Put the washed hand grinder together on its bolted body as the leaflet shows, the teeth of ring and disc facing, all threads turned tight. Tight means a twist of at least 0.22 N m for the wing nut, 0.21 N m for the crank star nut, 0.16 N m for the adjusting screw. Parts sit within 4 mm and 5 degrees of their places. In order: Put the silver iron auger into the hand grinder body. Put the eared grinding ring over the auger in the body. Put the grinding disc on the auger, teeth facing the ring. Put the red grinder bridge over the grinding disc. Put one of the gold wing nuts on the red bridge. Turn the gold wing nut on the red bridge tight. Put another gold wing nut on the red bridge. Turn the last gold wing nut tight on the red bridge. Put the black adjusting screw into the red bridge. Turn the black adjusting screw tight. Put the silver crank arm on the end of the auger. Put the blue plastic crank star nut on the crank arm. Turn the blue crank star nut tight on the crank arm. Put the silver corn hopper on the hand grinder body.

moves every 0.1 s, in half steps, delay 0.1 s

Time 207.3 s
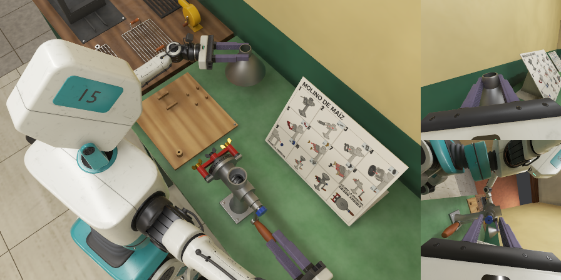C562 R520771316439501579528407522046e516711262 L512770483600501494494492400045e384776443

L496442449466510502500
L495454439457512503500
L494462429451514504500e483498506
L493472421447514508500e483500504
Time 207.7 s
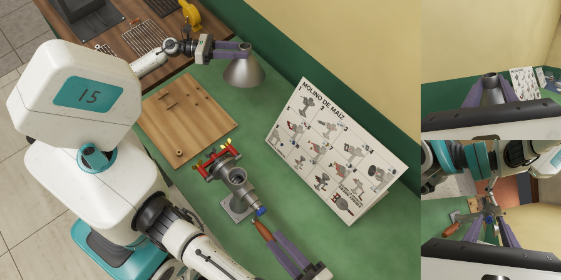C562 R520771316439501579528407522046e516711262 L511758471599501486487467406045e379772447

L492482414442516511500
L493486410440518513500
L493488409440518515500
L493488409439518519500
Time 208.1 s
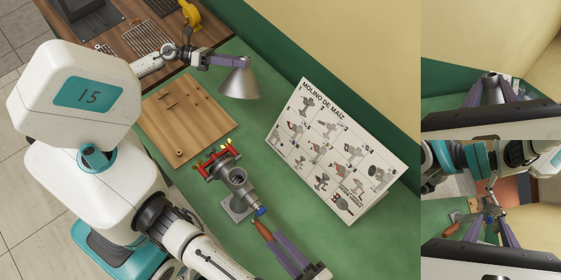C562 R520771316439501579528406522046e516711262 L510754453597500474481431431045e375772448

L491488408439518521500
L491488408439518523500
L491490408441518525500
L491488408442518527500
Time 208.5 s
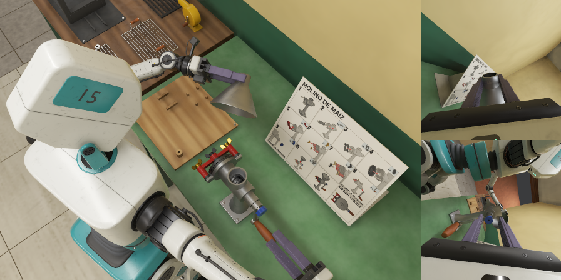C562 R520771316439501579528406522046e516711262 L508752433592500461488405471045e373770450

L491488408442518527500
L491488408444518530500
L491490408444518534500
L491488408445518536500
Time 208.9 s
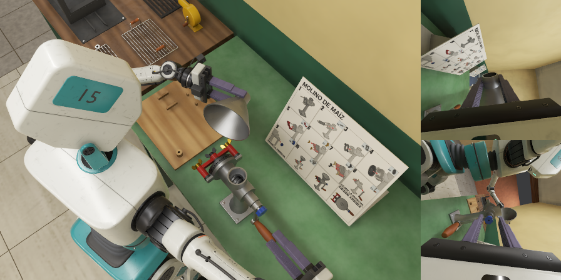C562 R520771316439500579528407522046e516711262 L506749413586500449508401513045e375766452

L491488408447518536500
L491488408449518536500
L489490408451518538500
L489488410451518542500
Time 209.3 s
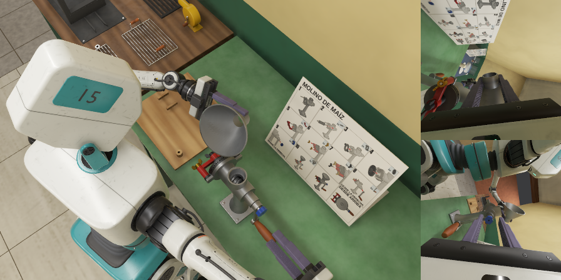C562 R520771316439500579528406522046e516711262 L504747393579500439536420547045e380761454

L489488410453518543500
L489488410455518543500
L489490410456518545500
L490490412458518545500
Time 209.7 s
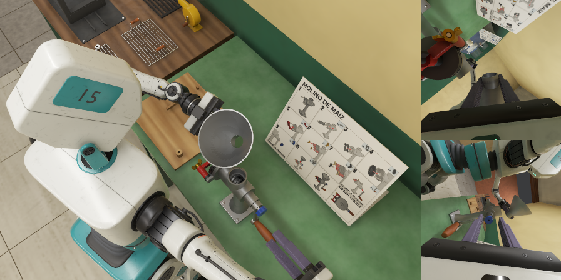C562 R520771316439501579528406522046e516711262 L502745373570500429564456563045e388754455

L490494416463516544500
L493510443474512531500
L494526469486508516500
L497530490
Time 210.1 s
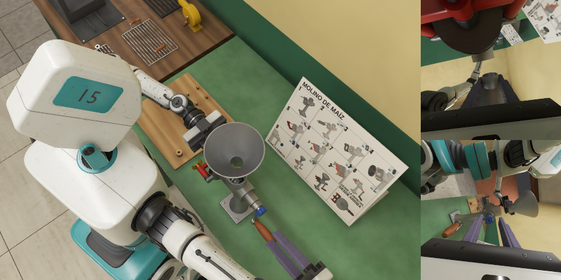C562 R520771316439500579528406522046e516711262 L500745356562501421579496562045e397749452

L498526498498500500500
L500520500
L500512500
hold
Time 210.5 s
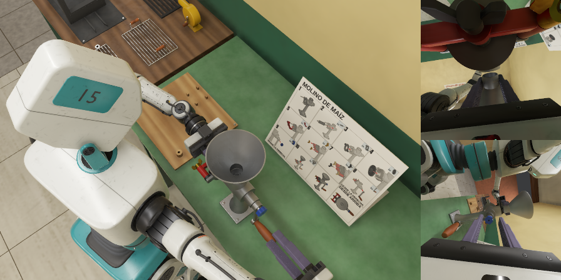C562 R520771316439501579528406522046e516711262 L500751355561500421579500561045e396755450

L500500500
hold
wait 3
L500502502
L500506502498500502500
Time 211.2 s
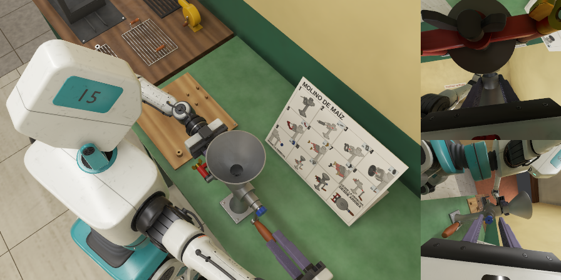C562 R520771316439501579528406522046e516711262 L500752355561500421579499561045e396755450

L500508502
L500508500500500500500
L500510500
L500510500
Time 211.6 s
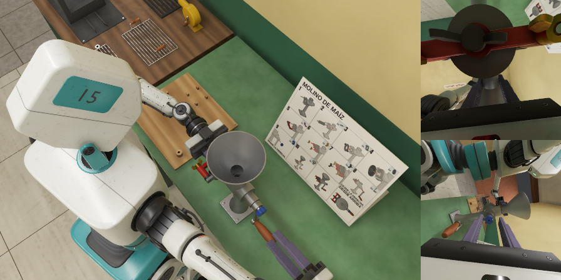C562 R520771316439501579528406522046e516711262 L500754355561500421579500561045e396757450

L500508500
L500508500
L500508498
L500506500
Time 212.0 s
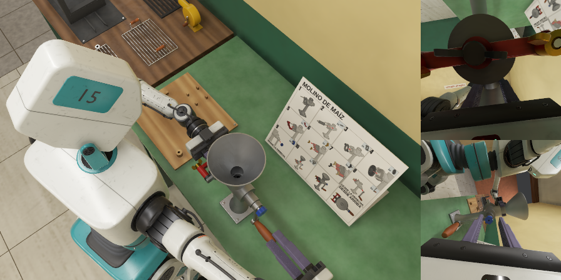C562 R520771316439501579528406522046e516711262 L500757355561500421579500561045e396758449

L500498500500500500500
hold
hold
hold
hold
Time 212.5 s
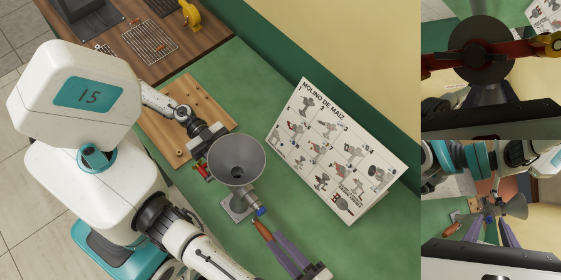C562 R520771316439500579528406522046e516711262 L500757355561500421579500561045e396759449

hold
L500500500500500500510
L498500500500500500504
L498500500500500500508
L500500500
L500500500500500500503
